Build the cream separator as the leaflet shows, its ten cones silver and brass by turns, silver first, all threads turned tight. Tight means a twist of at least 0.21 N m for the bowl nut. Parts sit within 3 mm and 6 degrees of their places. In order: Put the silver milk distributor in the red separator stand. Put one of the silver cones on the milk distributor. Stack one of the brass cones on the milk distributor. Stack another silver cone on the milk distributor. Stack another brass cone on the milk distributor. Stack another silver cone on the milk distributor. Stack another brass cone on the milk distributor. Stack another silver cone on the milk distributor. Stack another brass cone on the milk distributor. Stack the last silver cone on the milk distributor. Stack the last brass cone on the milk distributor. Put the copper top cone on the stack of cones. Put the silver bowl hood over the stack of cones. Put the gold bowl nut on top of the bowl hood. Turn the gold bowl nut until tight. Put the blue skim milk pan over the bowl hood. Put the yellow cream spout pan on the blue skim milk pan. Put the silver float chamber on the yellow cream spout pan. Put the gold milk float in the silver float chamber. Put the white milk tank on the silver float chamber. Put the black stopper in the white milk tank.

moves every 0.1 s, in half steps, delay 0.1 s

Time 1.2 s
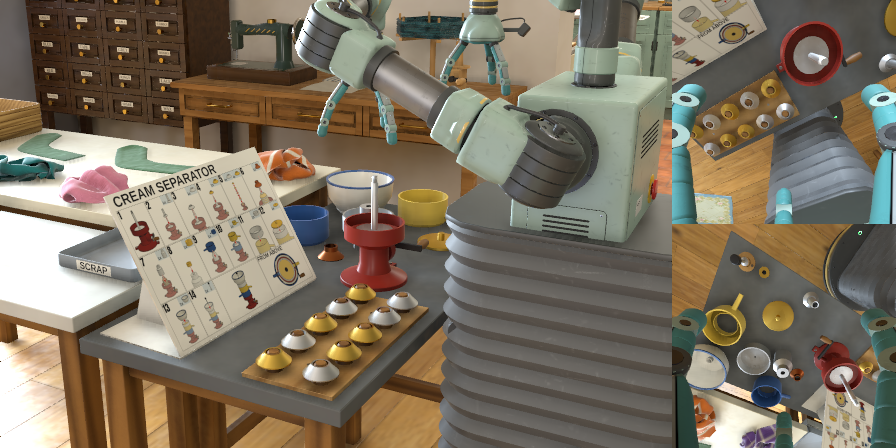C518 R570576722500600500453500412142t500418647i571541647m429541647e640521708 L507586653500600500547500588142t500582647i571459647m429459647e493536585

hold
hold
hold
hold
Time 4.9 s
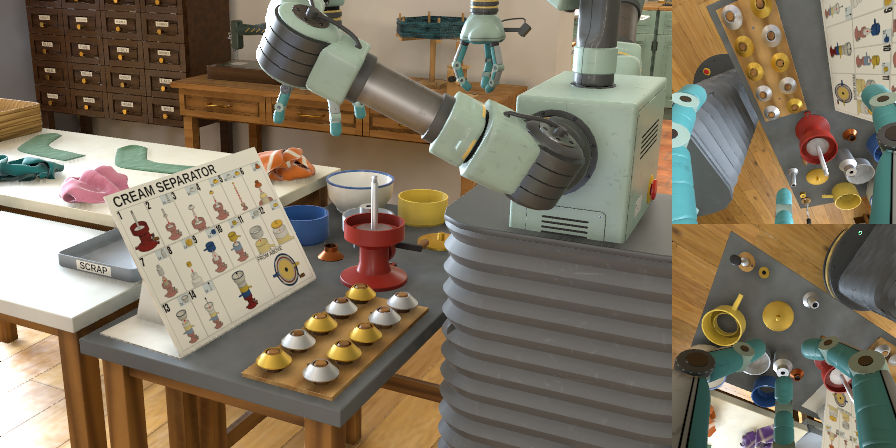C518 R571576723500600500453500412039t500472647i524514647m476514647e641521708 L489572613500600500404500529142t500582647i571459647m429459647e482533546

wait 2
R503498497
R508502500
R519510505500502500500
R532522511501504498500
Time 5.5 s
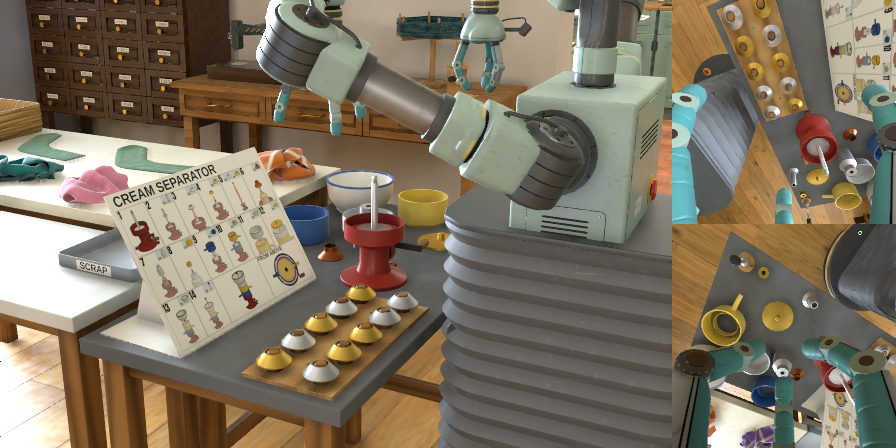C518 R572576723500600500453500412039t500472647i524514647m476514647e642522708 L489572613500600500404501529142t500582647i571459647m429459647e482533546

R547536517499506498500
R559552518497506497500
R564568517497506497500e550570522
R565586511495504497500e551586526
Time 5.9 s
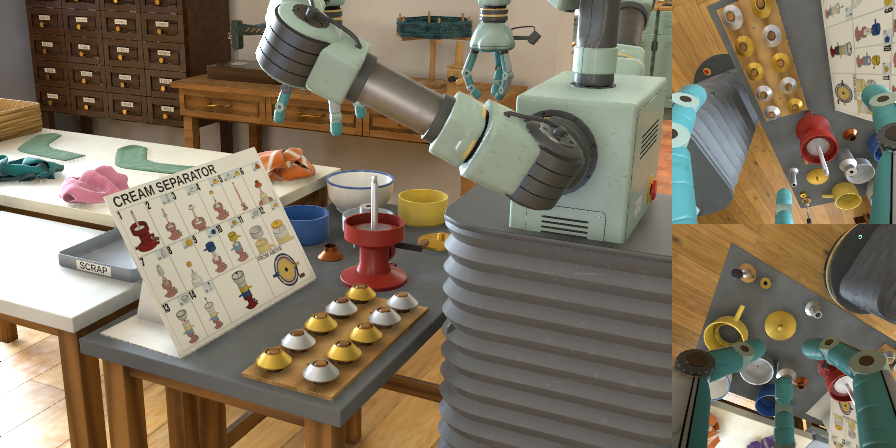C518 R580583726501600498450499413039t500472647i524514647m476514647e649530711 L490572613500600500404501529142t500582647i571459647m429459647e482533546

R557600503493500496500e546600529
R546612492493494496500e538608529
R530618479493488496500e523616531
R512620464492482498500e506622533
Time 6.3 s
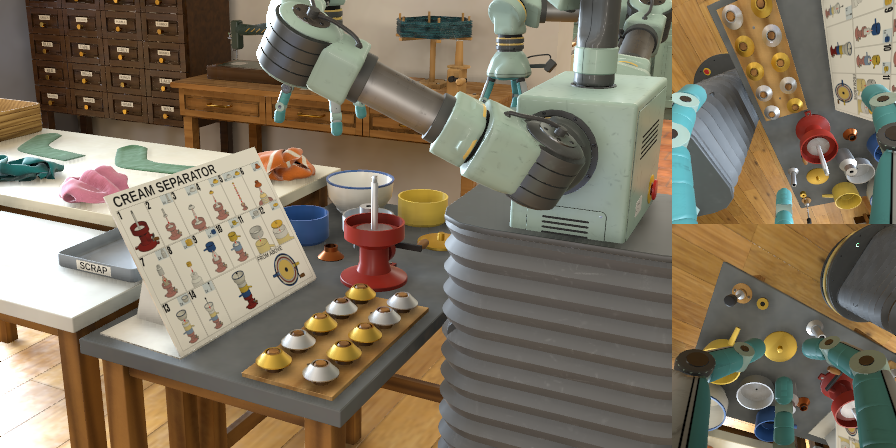C518 R590602727503600494451496413039t500472647i524514647m476514647e657549715 L490572613500600500404501529142t500582647i571459647m429459647e482534546

R492616452494476498500e489622534
R472608443496470499500e472620536
R457596437499466502500
R447582434501464502500e440606532 Le499504504
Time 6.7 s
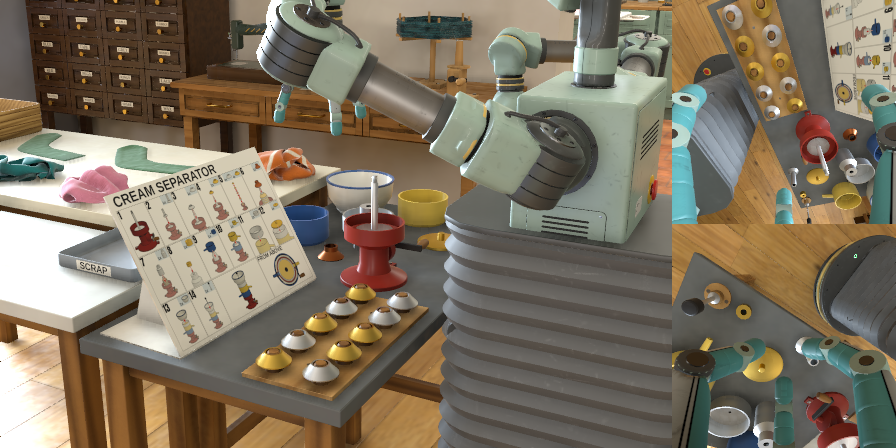C518 R588622719504600491464493407039t500472647i524514647m476514647e654568721 L490572613500600500404500529142t500582647i571459647m429459647e482534546

R441568433505464505500e431594527
R437552433507462506500e425580525
R437540435509462506500e422566522
R446526446509468506500e431546517
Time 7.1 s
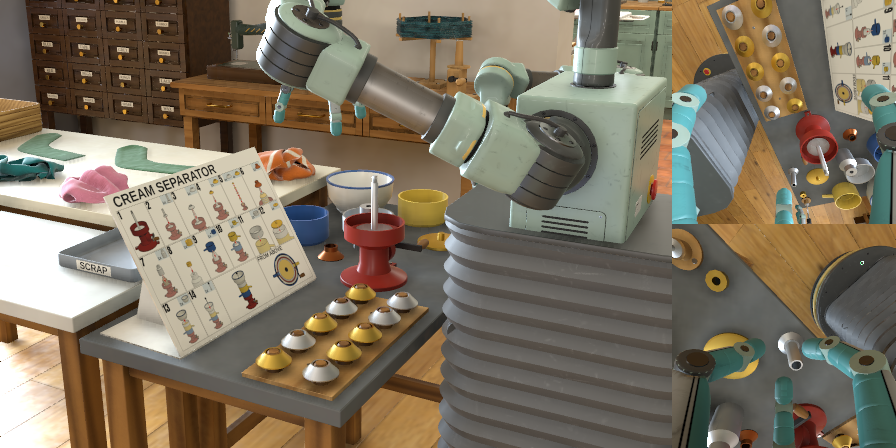C518 R577634709503600494485495401039t500472647i524514647m476514647e642582725 L490572613500600499404500529142t500582647i571459647m429459647e482534546

R456516455509474506500e441530513
R468508466507480506500e454520508
R480504476503486503500e467514506
R489500487501492502500
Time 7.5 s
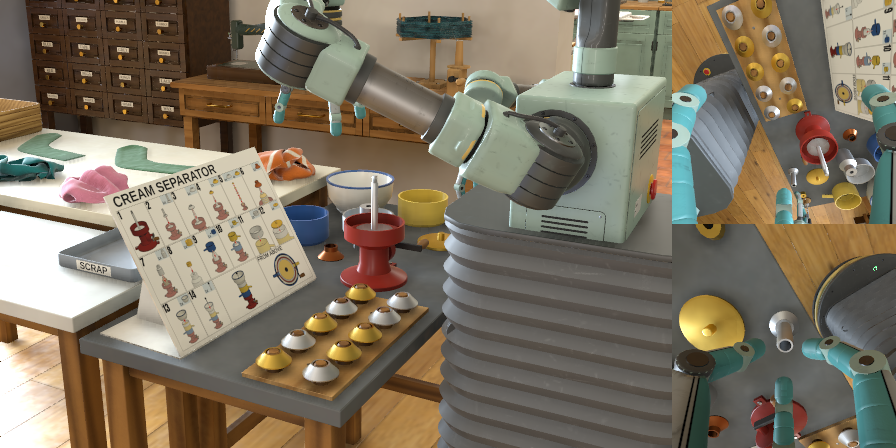C518 R570637702500600500500500400039t500472647i524514647m476514647e634587727 L489572613500600500404501529142t500582647i571459647m429459647e482534546

hold
hold
hold
R502510499
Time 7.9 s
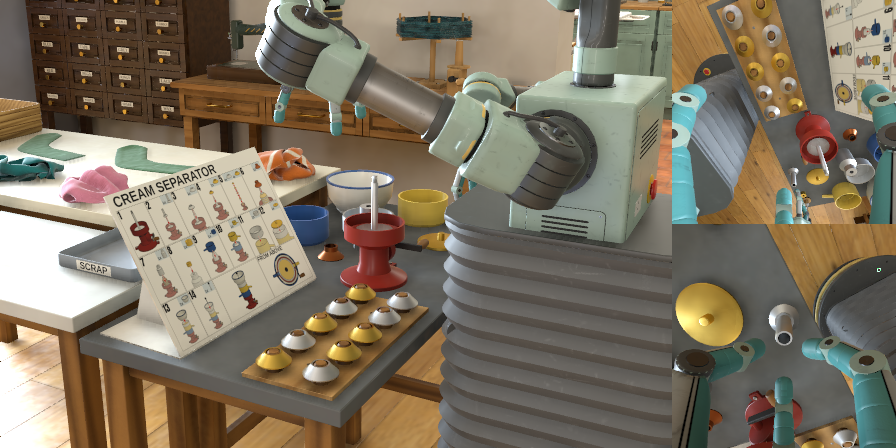C518 R569637701500600500503500400039t500472647i524514647m476514647e633587727 L490572613500600500404500529142t500582647i571459647m429459647e482534546

R502522499
R503540497
R501548496
R501554496
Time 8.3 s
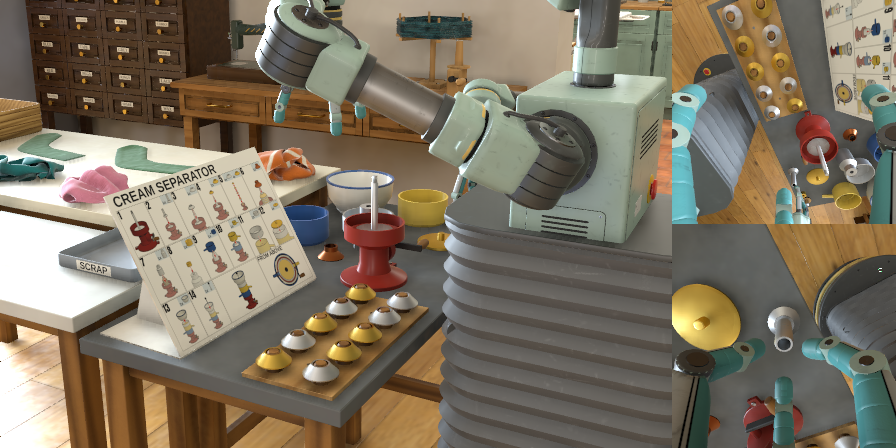C518 R569643701500600500503500400039t500472647i524514647m476514647e634589727 L490572613500600500404501529142t500582647i571459647m429459647e482534546

R501554498
R501546498
R501534498
R501518498
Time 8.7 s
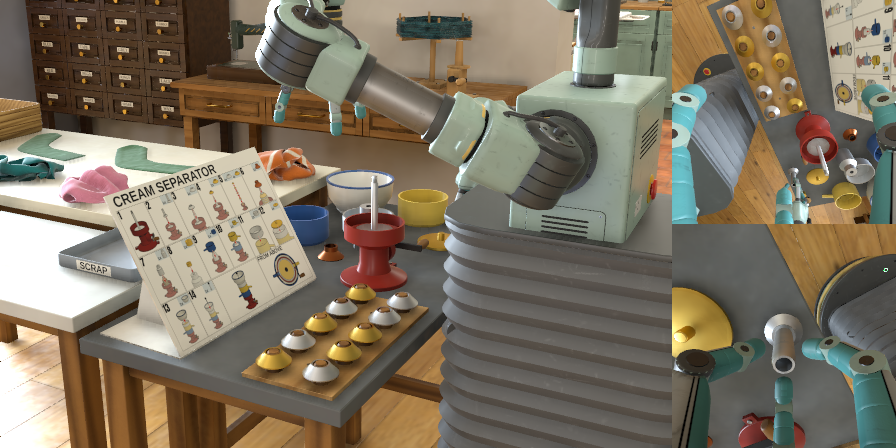C518 R569652701500600500503500400039t500472647i524514647m476514647e634592726 L490572613500600500404501529142t500582647i571459647m429459647e482534546

hold
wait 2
Rt500504500i496498500m503498500
Rt500505500m504498500
Rt500505500i496498500m504498500
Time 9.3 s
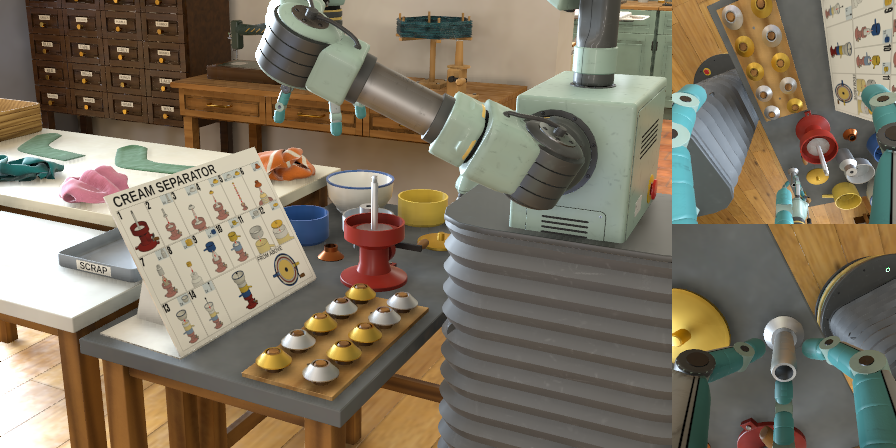C518 R569653701500600500503500400036t500474647i523513647m477513647e634593726 L490572613500600500404501529142t500582647i571459647m429459647e482534546

Rt500505500i496498500m504498500
Rt500505500i496498500m504498500
Rt500505500i496498500m504498500
Rt500505500i496497500m504497500
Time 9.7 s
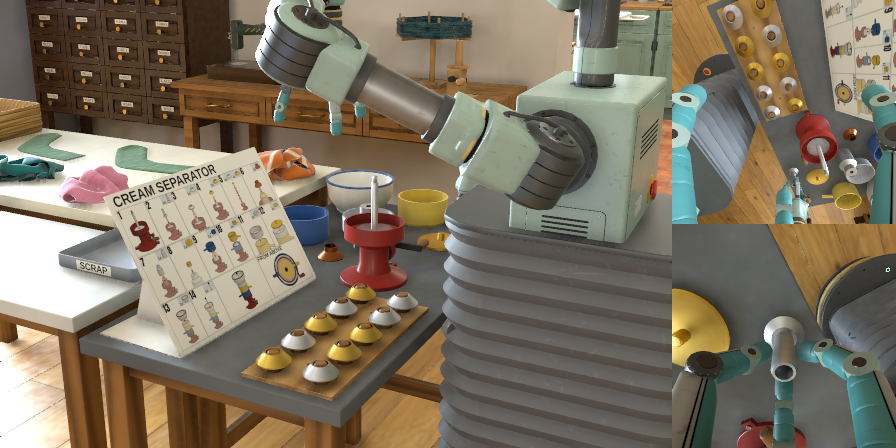C518 R569653701500600500503500400025t500480647i518511647m482511647e634592726 L490572613500600500404501529142t500582647i571459647m429459647e482534546

Rt500505500i496497500m504497500
Rt500500499i498499500m504497500
Rt500504498i496497498m504498498
Rt500510495i488493493m511494493
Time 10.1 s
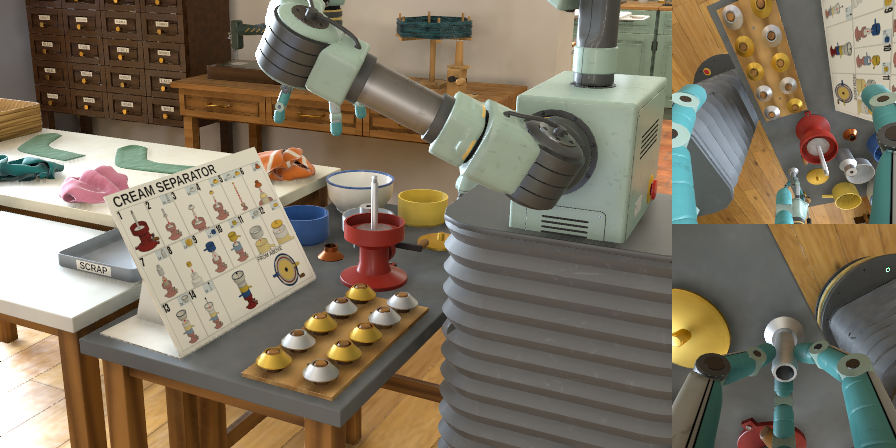C518 R569653701500600500503500400020t500482647i516509647m484509647e634592726 L490572613500600500404500529142t500582647i571459647m429459647e482534546

Rt500513494i485491491m514492491
R501494498
R501478496m513492493
R497458495
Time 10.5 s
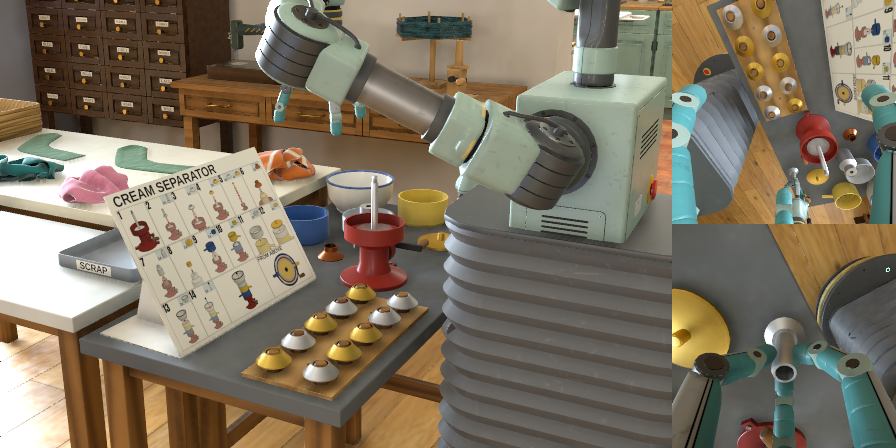C518 R569653701500600500503500400017t500484646i515508646m486508646e634592726 L490572613500600500404501529142t500582647i571459647m429459647e482534546

R486430490
R473406485
R457390476t500513494i484491491m514491492
R444384469t500514493i482490489m516490490
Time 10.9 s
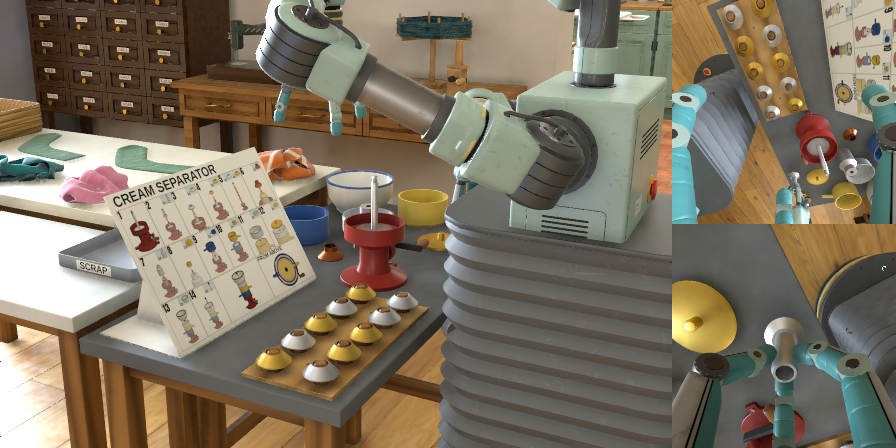C518 R566641700500600500503500400017t500484646i515508646m486508646e628590728 L490572613500600500404500529142t500582647i571459647m429459647e482534546

R432386461t500516492i480489488m518489489
R425388457e372454505
R419394455e374438499
R417396455e376420490
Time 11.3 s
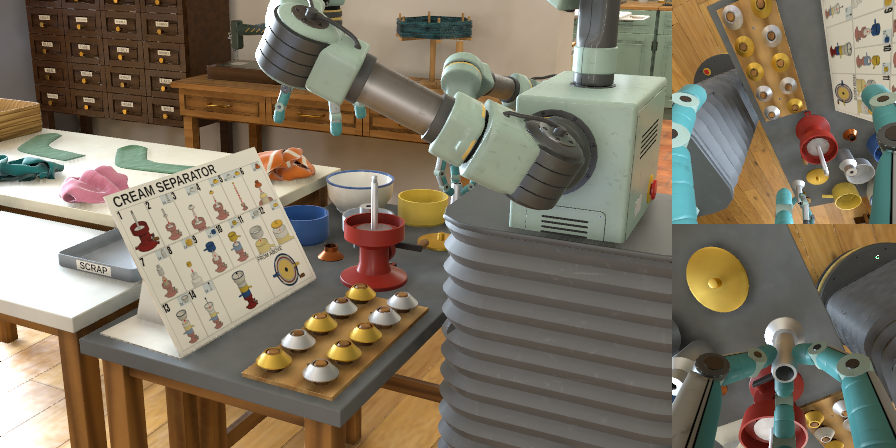C518 R554622694500600500503500400017t500484646i515508646m486508646e607583729 L489572613500600499404500529142t500582647i571459647m429459647e482534546

R413400452e381418481 Le499502504
R410404451e385414471
R406410448e388416462
R402416447e392424455
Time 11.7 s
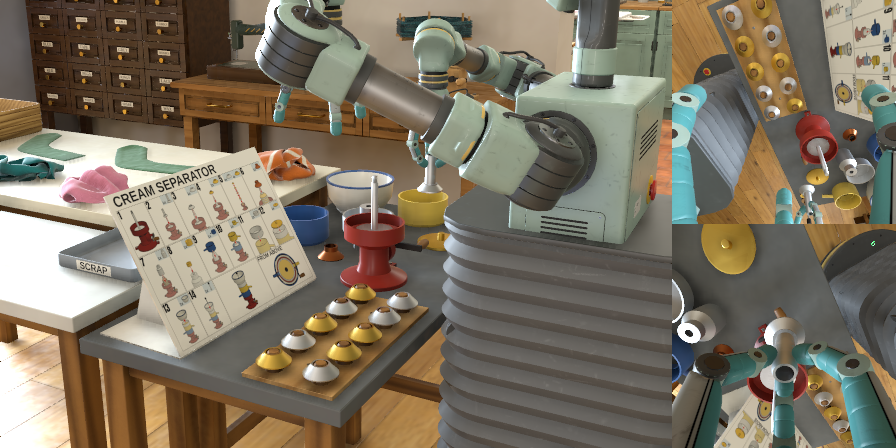C518 R538605686500600500503500400017t500484646i515508646m486508646e588569726 L490572613500600499404500529142t500582647i571459647m429459647e482534546

R402426447e392438446
R404438447
R417462455
R433482463
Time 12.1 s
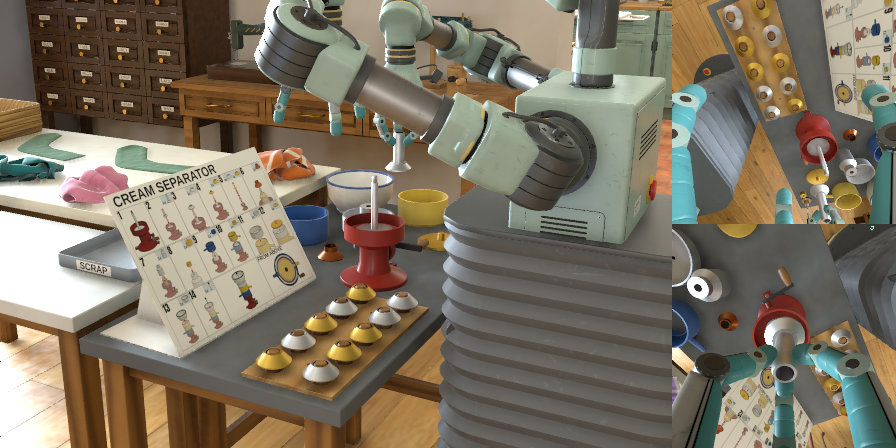C518 R521593678500600500503500400017t500484646i515508646m486508646e571559717 L489572613500600500404500529142t500582647i571459647m429459647e482534546

R457506476
R475518485
R489518493
hold
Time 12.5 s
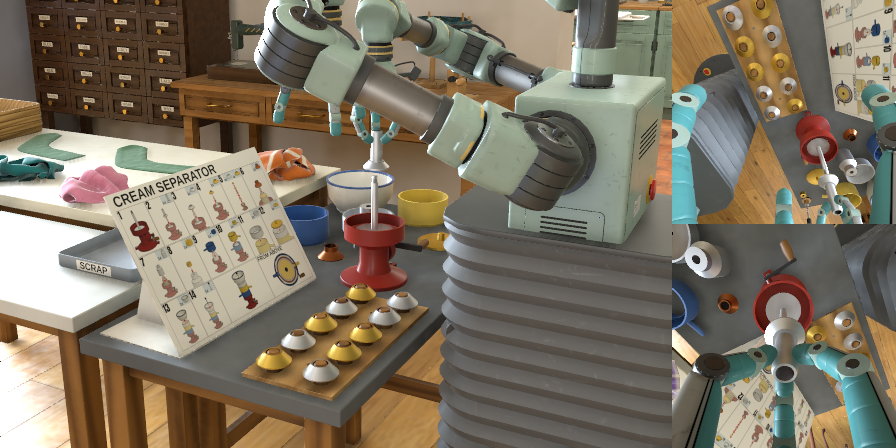C518 R513595674500600500503500400017t500484646i515508646m486508646e565560714 L489572613500600500404501529142t500582647i571459647m429459647e482534546

hold
hold
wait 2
R504498499
hold
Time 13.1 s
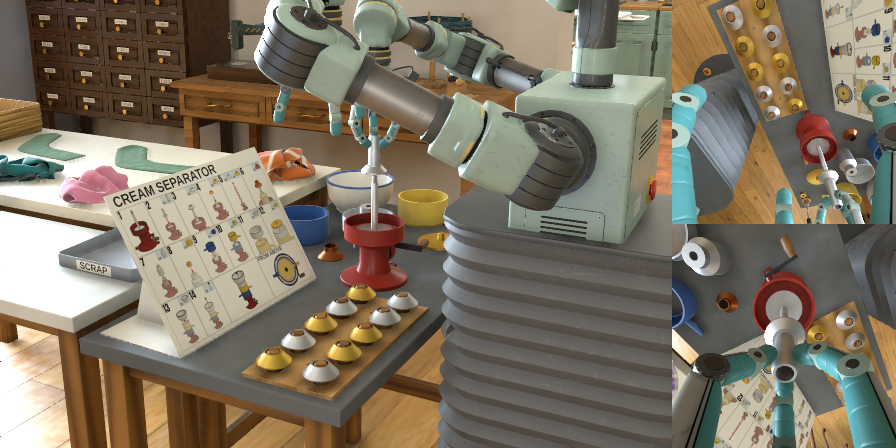C518 R513595674500600500503500400017t500484646i515508646m486508646e565560714 L489572613500600500404501529142t500582647i571459647m429459647e482534546

hold
Rm517488489
hold
hold
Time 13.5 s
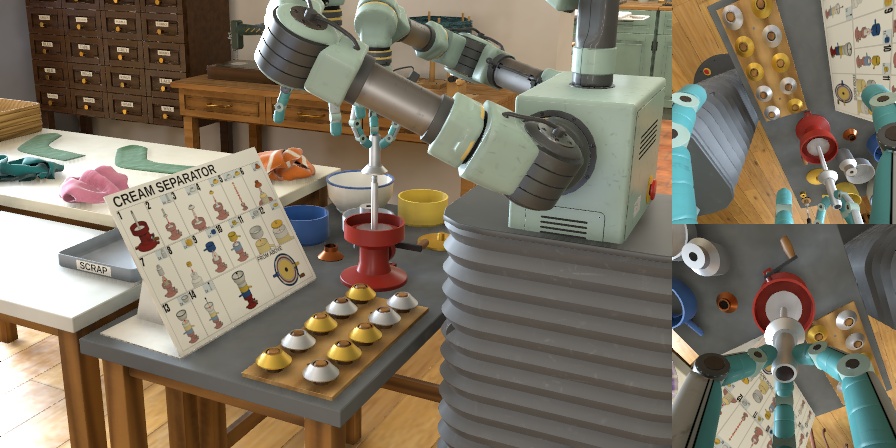C518 R513596674500600500503500400017t500484646i514508646m486508646e565560714 L489572613500600500404501529142t500582647i571459647m429459647e482534546

R502500501
R501502502
R503510503
R504518501
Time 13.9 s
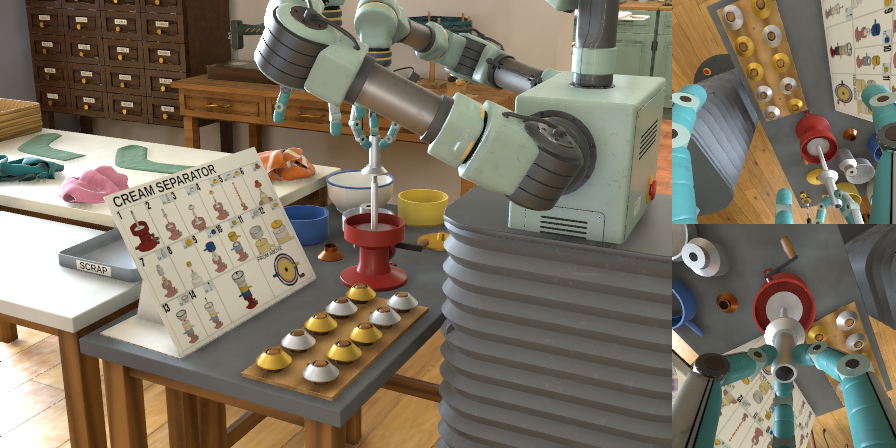C518 R513596674500600500503500400017t500484646i514509646m486508646e565561714 L489572613500600500404501529142t500582647i571459647m429459647e482534546

R504528499
R502538499
R502556499
R501572498
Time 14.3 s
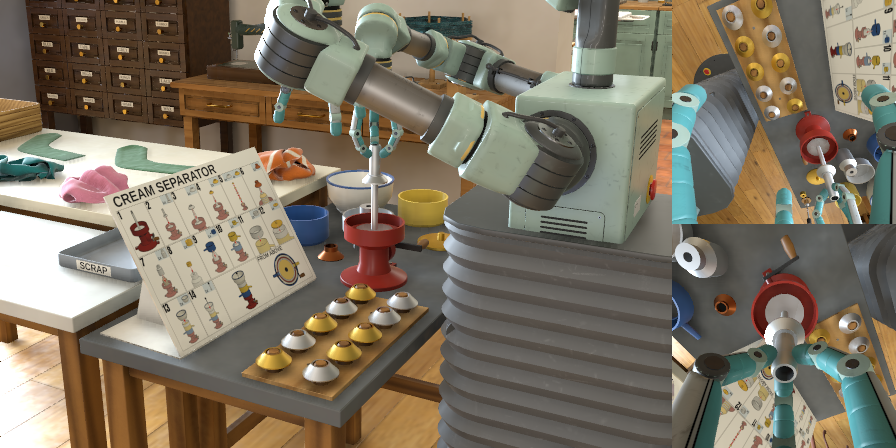C518 R513603674500600500503500400017t500484646i514509646m486508646e566566715 L489572613500600500404501529142t500582647i571459647m429459647e482534546

R502586499
R502590499
R502582499
R502568499
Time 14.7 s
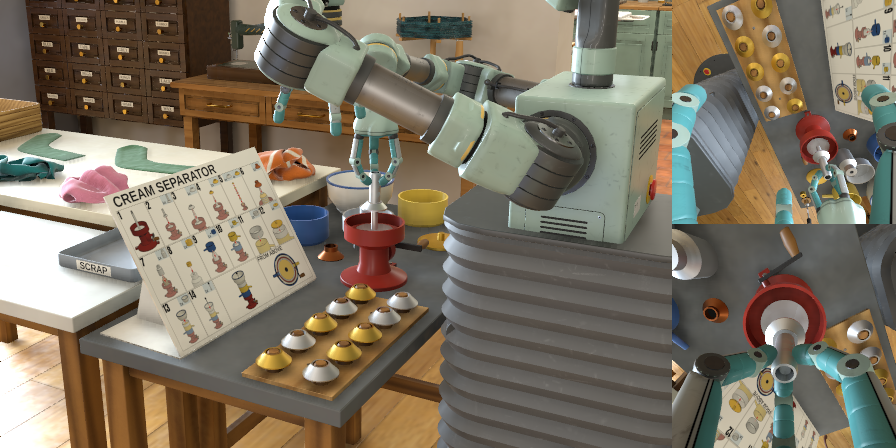C518 R513619674500600500503500400017t500484646i514509646m486508646e567577716 L489572613500600500404501529142t500582647i571459647m429459647e482534546

R502548501
R502532501
R502516501
hold
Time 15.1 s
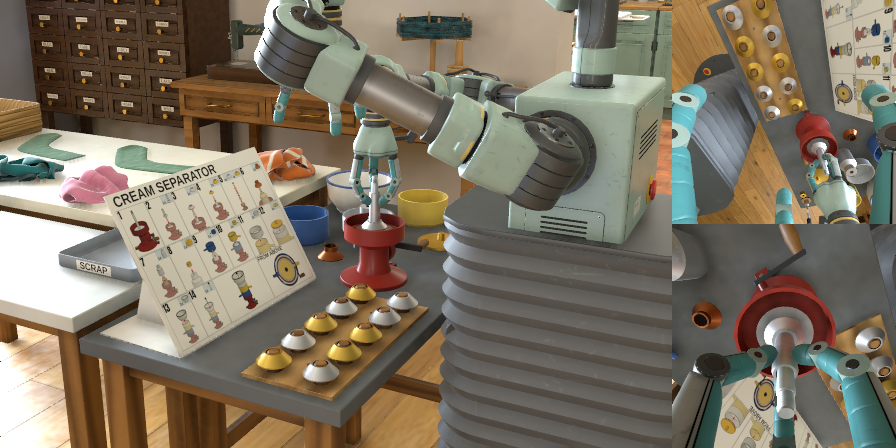C518 R513626674500600500503500400016t500485646i514509646m485508646e567582716 L489572613500600500404501529142t500582647i571459647m429459647e482534546

hold
hold
Rt500508496i490494495m510494495 L508512502502498501500t500492500i493504500m507504500
Rt500499500i499500500m501500500 L515530506502496501500t500488500i489506500m511506500
Rt500498500i501501500m499501500 L526554511500494500500t500489500i490506500m510506500
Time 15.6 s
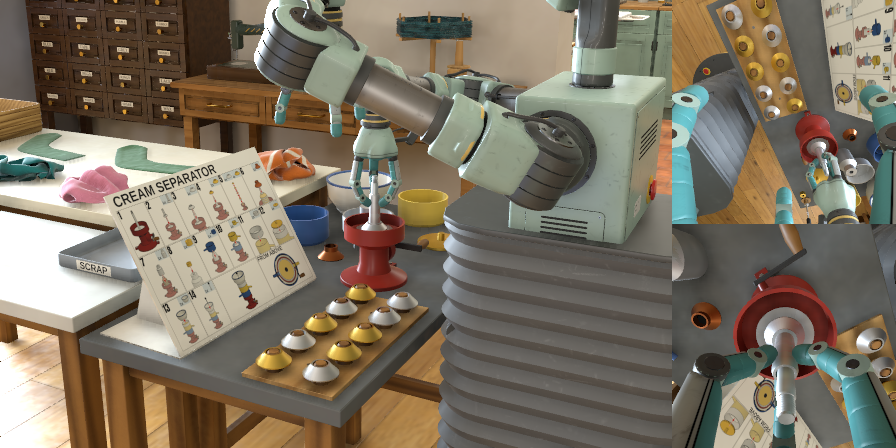C518 R513626674500600500503500400018t500484646i515509646m485509646e567582716 L490574613500600500404500528134t500575647i565463647m435463647e481536546

R502496499t500497500i502501500m498501500 L535574516500492500500t500491500i491505500m509505500
R502482499t500497500i503501500m497501500 L544592520500490500500t500494500i490506500m510506500
R502460499t500492500i507504500m493503500 L548604523500488500500t500495500i490506500m510506500
R501432498t500491500i508504500m492504500 L550610522500486500500t500495500i491505500m509505500
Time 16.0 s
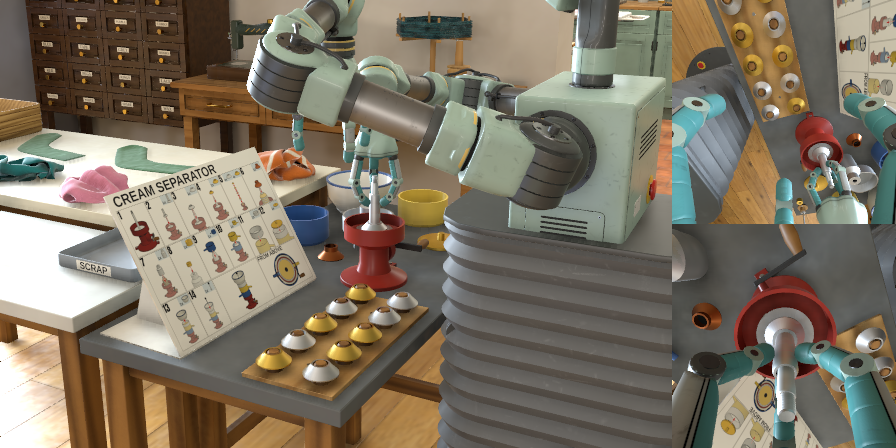C518 R513624674500600500503500400026t500480646i518511646m481510646e567580716 L497589617500600500403500523110t500565647i553469647m447469647e477546551

R502410499i506503500m494503500 L552612522500486500500t500493500i490506500m510506500
R507404506m497502500 L552612522500486500500t500492500i490506500m510506500
R516406519 L552612522500486500500t500492500i490506500m510506500
R530410541 L552612522500486500500t500492500i491505500m509505500
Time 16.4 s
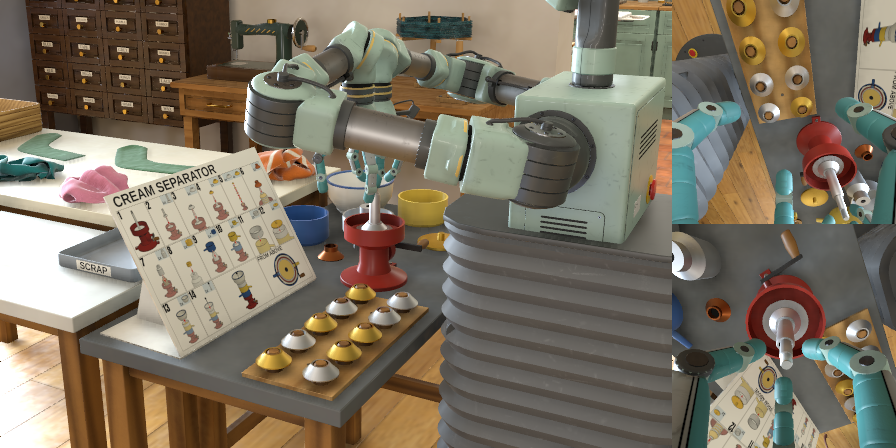C518 R514609676500600500503500400039t500473646i524514646m476514646e568570717 L505609621500600500401500515087t500557647i542476647m458476647e475561559

R544410561501502498500 L552612522502486501500t500492500i496502500m504502500
R555414579e571444529 L552612524502488501500t500491500i497502500m503502500
R564420587500502500500 L552612524500488500500t500491500
R566428592 L550612522500486500500t500499499i495503499m505503499
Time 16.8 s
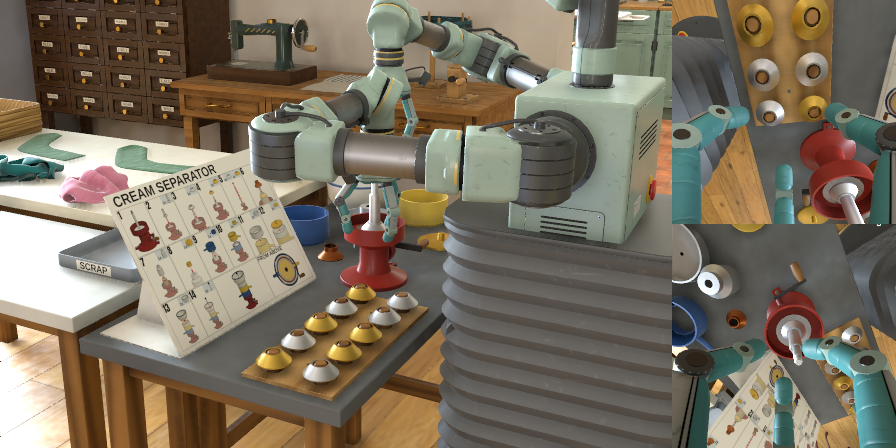C518 R522594688500600500502500400039t500472646i524514646m476514646e579559721 L514629625500600500400500507073t500547647i537479647m463479647e476576567

R568432595502502501500 L550610522500486500500t500496499i491505498m509505498
R569436597 L547600519502488501500t500498500i499501500m501501500e522592533
R569440599e594448511 L539586517502490501500t500493499i497502499m503502499e522578527
R571442600501502498500 L530566512502492501500t500498500i505497501m495497501
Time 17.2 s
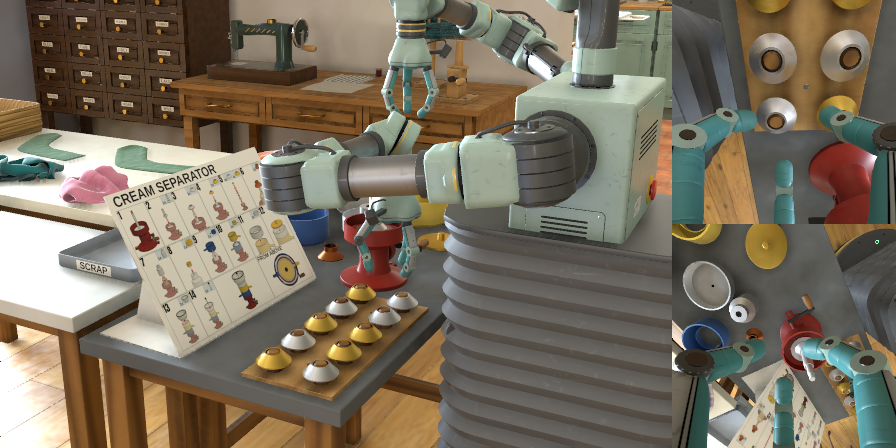C518 R534583705500600500501500400039t500472646i524514646m476514646e596551725 L522647629500600500400500499063t500543646i533481646m467481646e479591573

R569446599 L521546508500494500500
R564450592500502500500 L512524503
R559456582e560464493
R546466562
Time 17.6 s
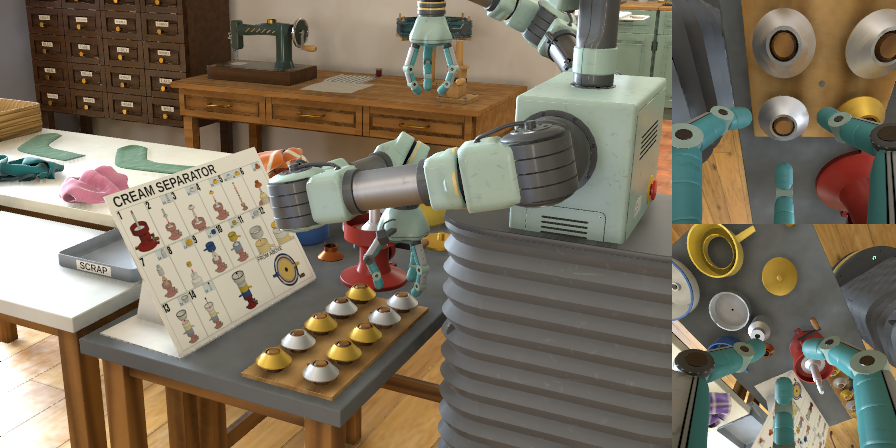C518 R546575722500600499500499400039t500472646i524514646m476514646e610544725 L525653630500600500400500496068t500542646i536479647m464479647e481596575

R532476542
R519486522
R508492508
hold
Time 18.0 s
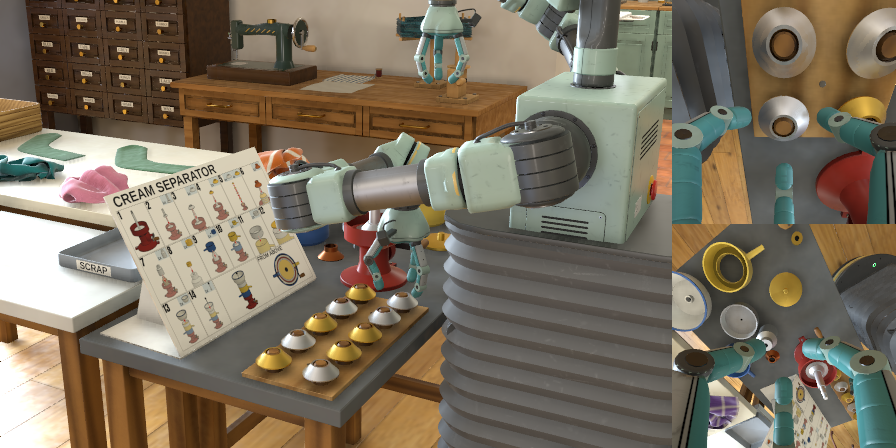C518 R550572728500600500500500400039t500472646i524514646m476514646e614541724 L525653630500600500400500497068t500542646i536479647m464479647e481596575

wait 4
R499496496
hold
hold
hold
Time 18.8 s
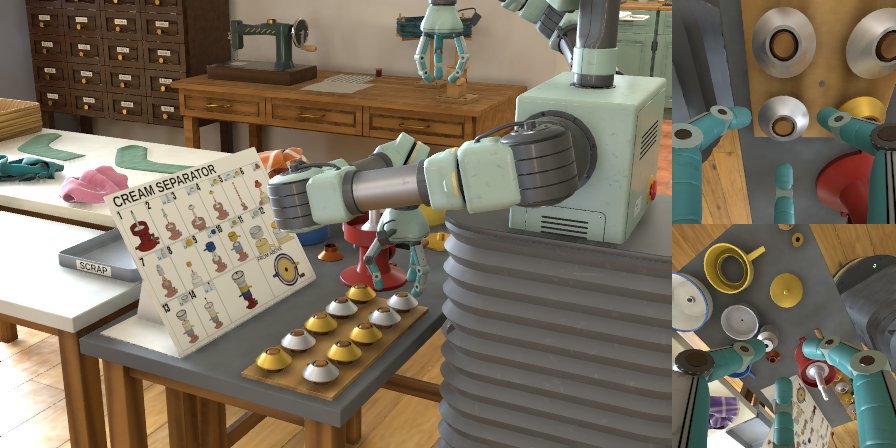C518 R550572728500600500500500400039t500472646i524514646m476514646e614541724 L525653630500600500400500497068t500542646i536479647m464479647e481596575

L502510499
L502522499
L502536499
L502540499
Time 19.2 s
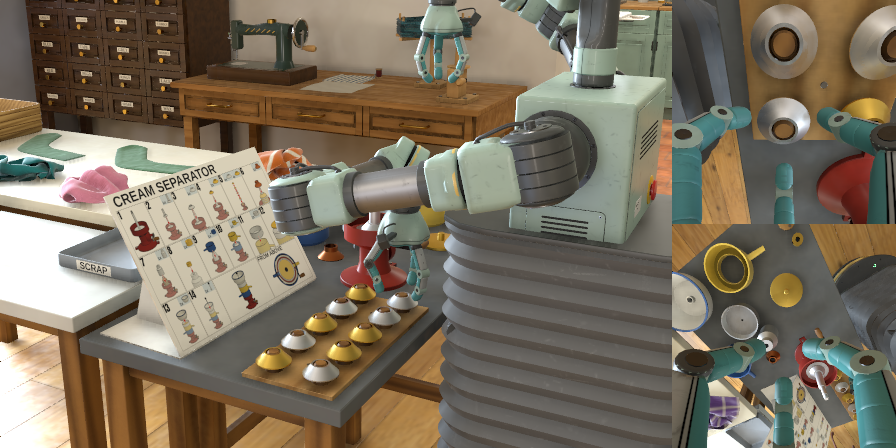C518 R550572728500600500500500400039t500472646i524514646m476514646e614541724 L525656630500600500400500497068t500542646i536479647m464479647e482598575

L502538499
L501530496
hold
L501506498
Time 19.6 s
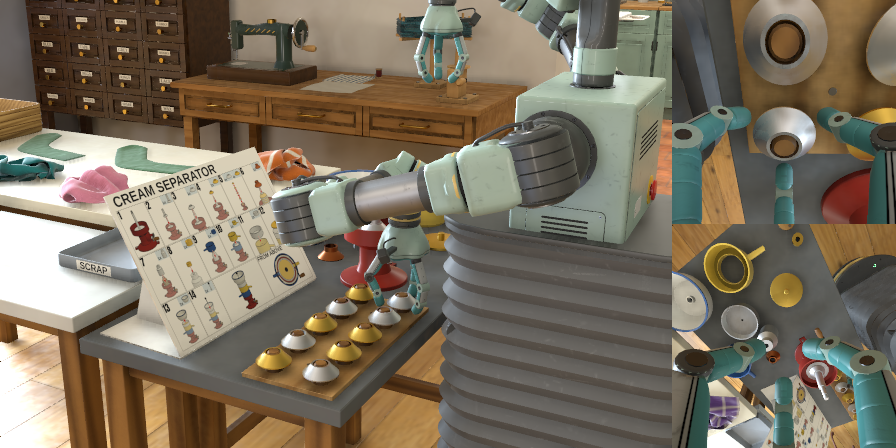C518 R550572728500600500500500400039t500472646i524514646m476514646e614541724 L525662630500600500400500497068t500542646i536479647m464479647e483602574

L501500498
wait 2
Lt500492500i495502500m505502500
Lt500490500
Lt500496500i496503500m505503500
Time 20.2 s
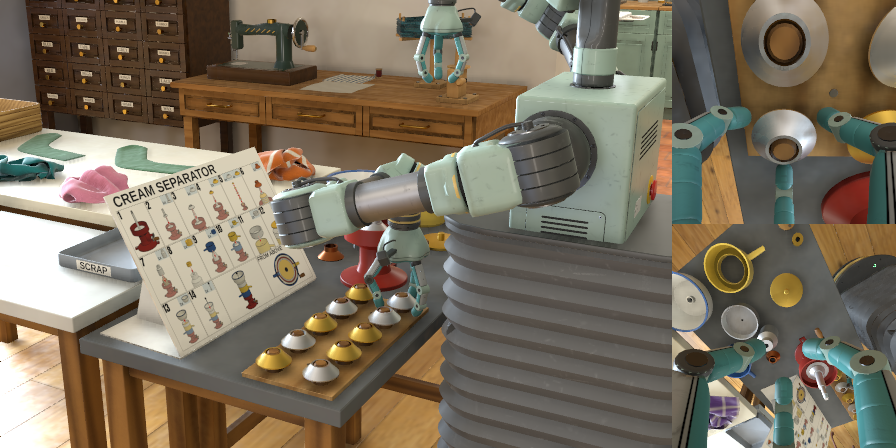C518 R550572728500600500500500400039t500472646i524514646m476514646e614541724 L525663630500600500400500497063t500538646i535480647m465480647e483602574

Lt500496500i496503500m504503500
Lt500501500i496503500m504503500
Lt500498500i497502499m503502499
L501490498
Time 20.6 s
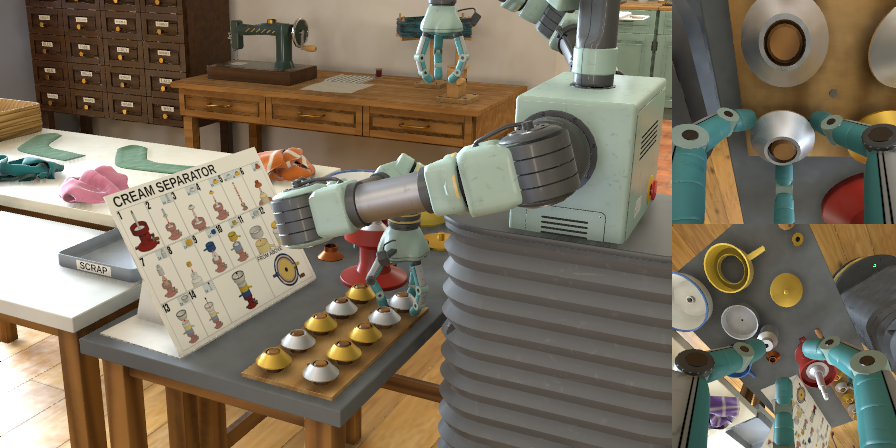C518 R550572728500600500500500400039t500472646i524514646m476514646e614541724 L525663630500600500400500497056t500536647i532482647m468482647e483602574

L501476498t500497499i498501499
L500458500
L501442502
L499426510t500498500
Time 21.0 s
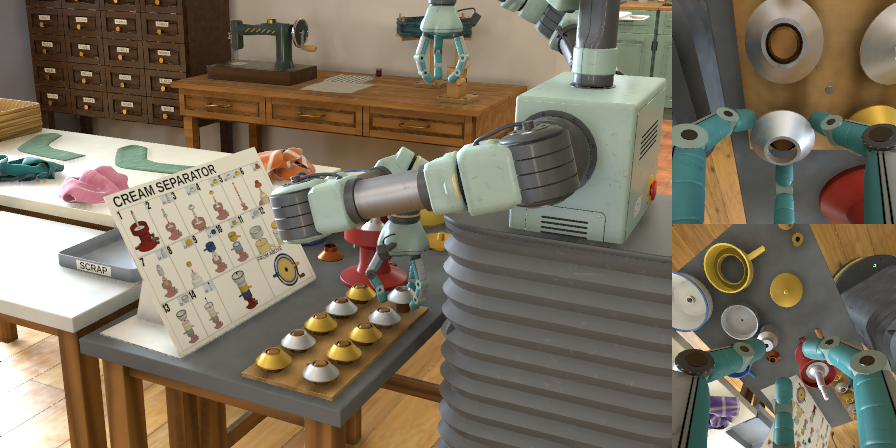C518 R550572728500600500500500400039t500472646i524514646m476514646e614541724 L525657630500600500400500496056t500535646i532482647m469482647e482599575

L494410523
L489396541
L486390554
L483388564
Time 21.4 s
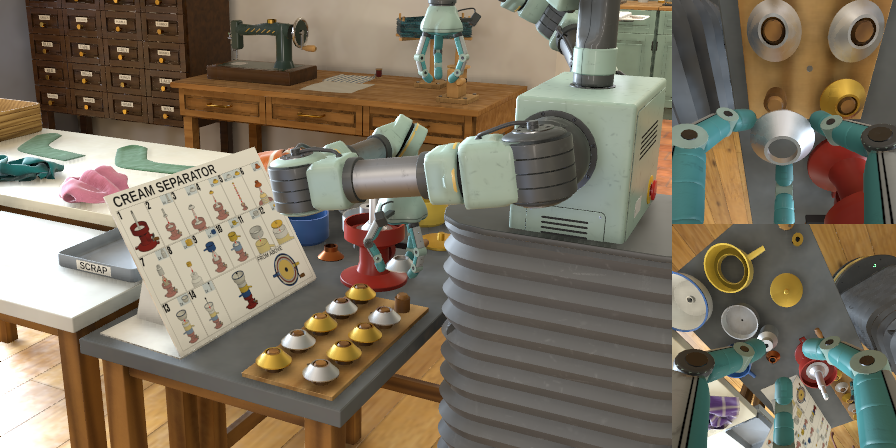C518 R550572728500600500500500400039t500472646i524514646m476514646e614541724 L523641637500600500400500497056t500535647i532482647m469482646e482587580

L481390570
L478394573
L477396577
L476400583
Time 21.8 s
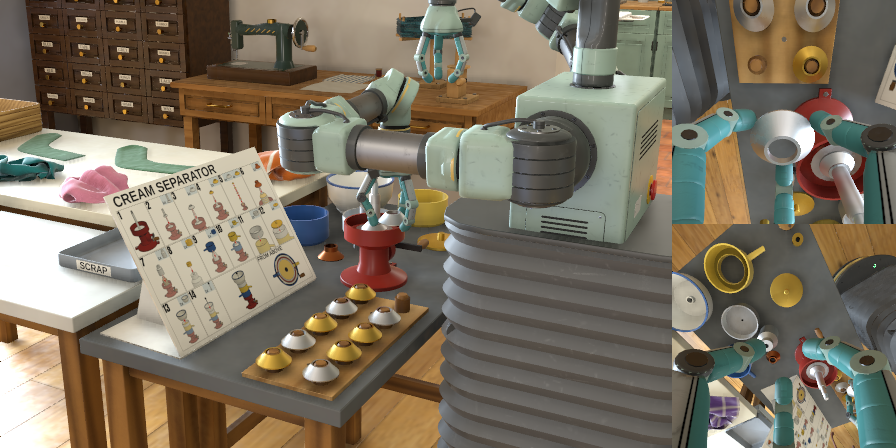C518 R550572728500600500500500400039t500472646i524514646m476514646e614541724 L520623649500600499400500497056t500535647i532482647m469482646e485572589

L477404587
L477416585
L478430581
L479452571
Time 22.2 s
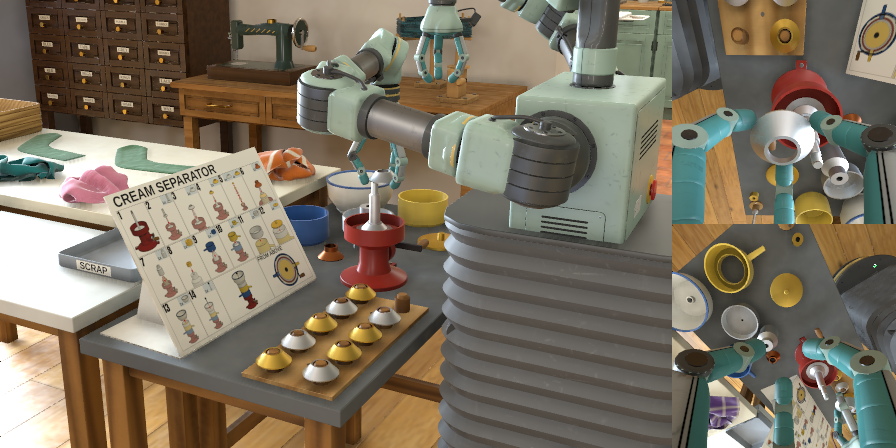C518 R550572728500600500500500400039t500472646i524514646m476514646e614541724 L516608665500600499400500497056t500535647i532482647m469482646e493559599

L483476557
L487506540
L492532523
L495556509
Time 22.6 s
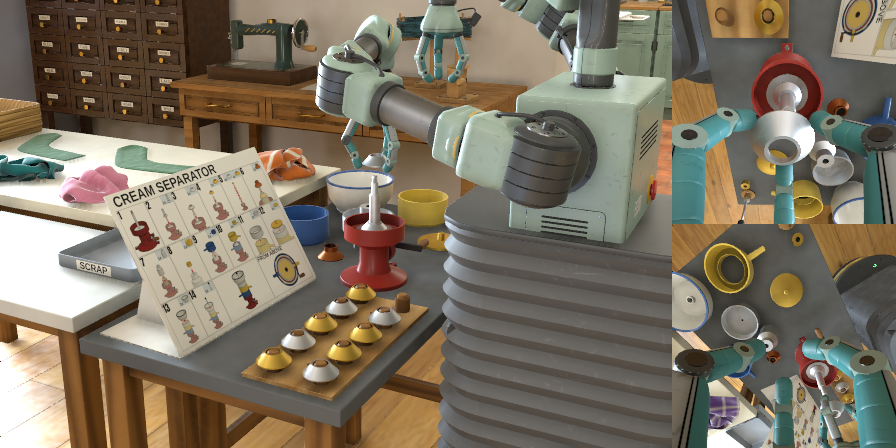C518 R550572728500600500500500400039t500472646i524514646m476514646e614541724 L513608674500600499400500497056t500535647i532482647m469482646e499557605

L500570500e493564504
L501570496i497501499m503500499e493562504
L503558497502500501500
L501538496
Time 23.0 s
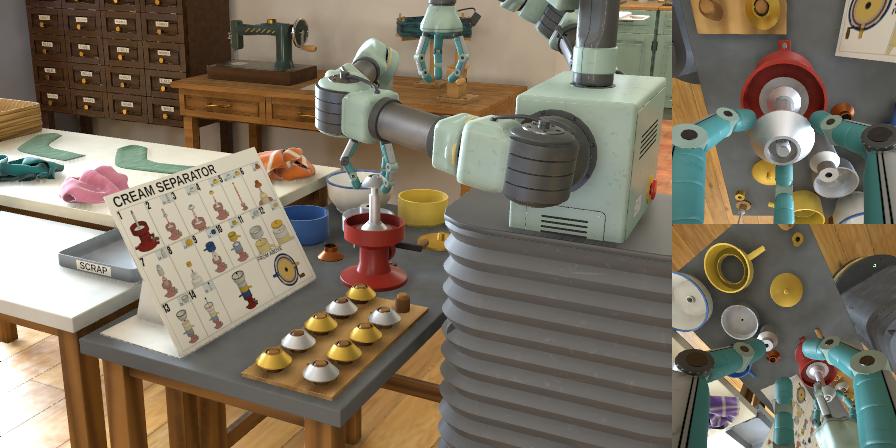C518 R550572728500600500500500400039t500472646i524514646m476514646e614541724 L513619674500600500400500497056t500535647i532482646m469481646e498567605

L501518498
hold
L501498496
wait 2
L501508496
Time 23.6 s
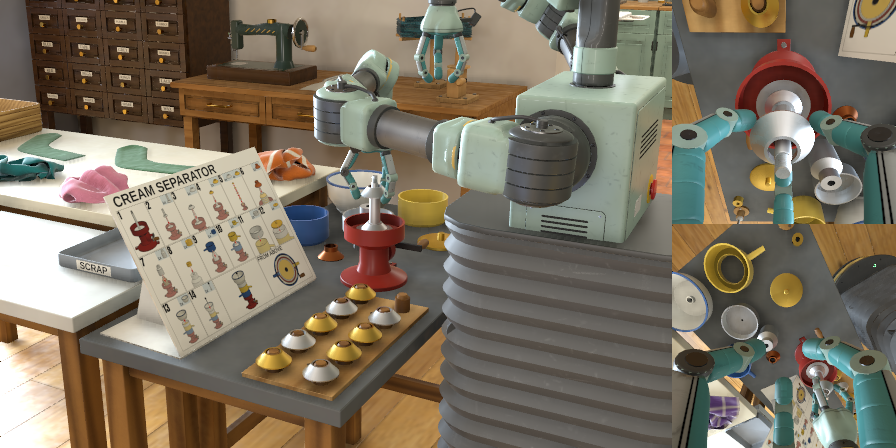C518 R550572728500600500500500400039t500472646i524514646m476514646e614541724 L513622674500600500400500497056t500535647i532482646m469481646e497569605

L501518496
L501528498m502502500
L501534498
L501540498
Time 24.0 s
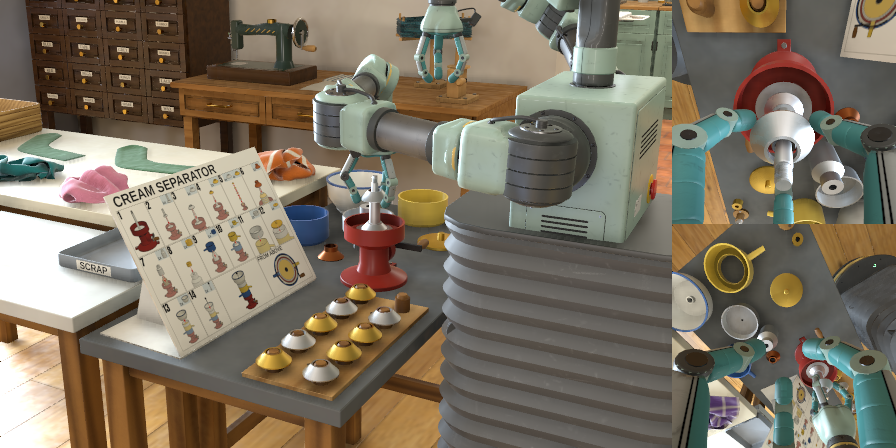C518 R550572728500600500500500400039t500472646i524514646m476514646e614541724 L513626674500600500400500497056t500535647i532482646m469481646e497572605

L501544496
L501540496
L501530496
L503516497
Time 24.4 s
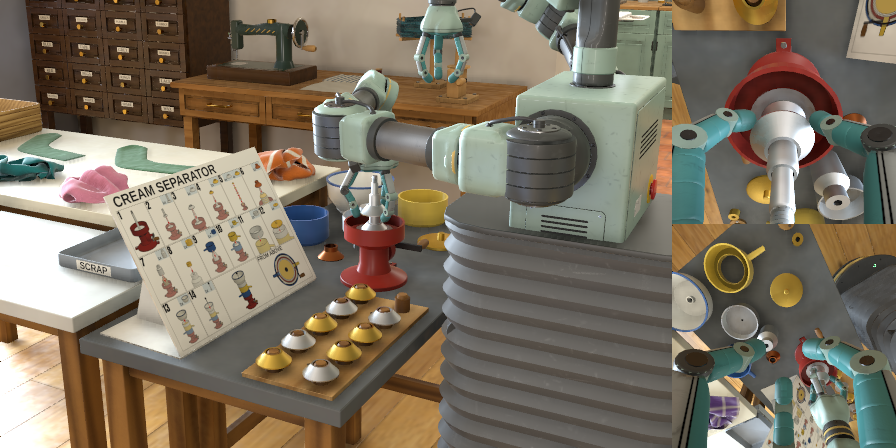C518 R550572728500600500500500400039t500472646i524514646m476514646e614541724 L513633674500600500400500497056t500535647i532482646m468482647e497577605

hold
L501500498
hold
hold
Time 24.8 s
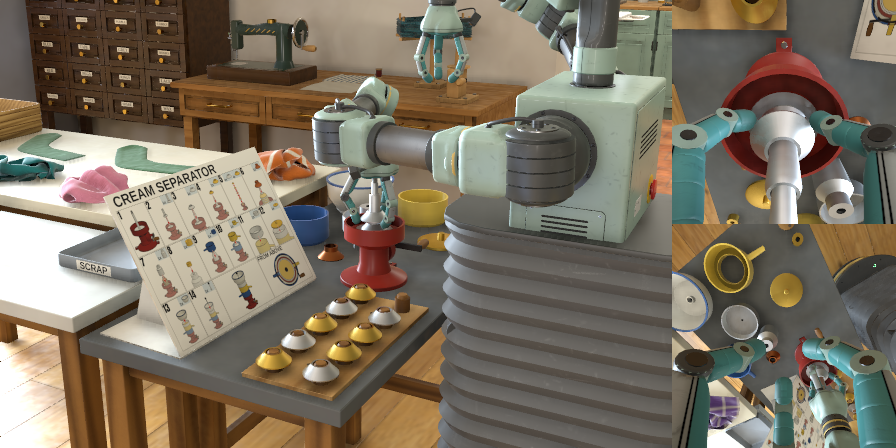C518 R550572728500600500500500400039t500472646i524514646m476514646e614541724 L513635674500600500400500497056t500535647i532482646m468482647e497578605

hold
Lt500499500i499500500m501500500
Lt500501500i499500500m501500500
Lt500502500i501499500m499499500
Lt500503500i503499500m497499500
Lt500504500i504498500m496498500
Lt500506500i504498500m496498500
